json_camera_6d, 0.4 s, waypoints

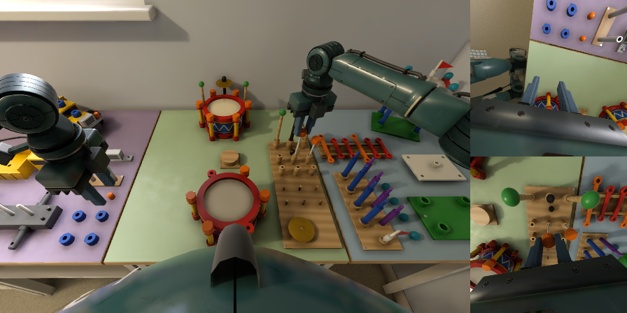R 199 -77 617, 0 67 74, 97 -19 18, 24. L -270 70 427, 0 66 75, 0 -75 66, 36. Base. Head 0 48. Camera 553, 0 -67 -74
{"right": {"position": [0.199, -0.077, 0.617], "rotation": [-0.261, -0.716, 0.647, 0.965, -0.193, 0.176], "gripper": 0.024}, "left": {"position": [-0.270, 0.070, 0.427], "rotation": [-1.000, -0.001, 0.001, 0.002, -0.749, 0.662], "gripper": 0.036}, "base": [0.000, 0.000, 0.000], "head": [0.000, 0.838]}

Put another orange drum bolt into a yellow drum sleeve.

{"right": {"position": [0.152, -0.090, 0.572], "rotation": [-0.364, -0.692, 0.623, 0.931, -0.269, 0.245], "gripper": 0.014}, "left": {"position": [-0.270, 0.070, 0.427], "rotation": [-1.000, -0.001, 0.001, 0.002, -0.749, 0.662], "gripper": 0.036}, "base": [0.000, 0.000, 0.000], "head": [0.000, 0.838]}
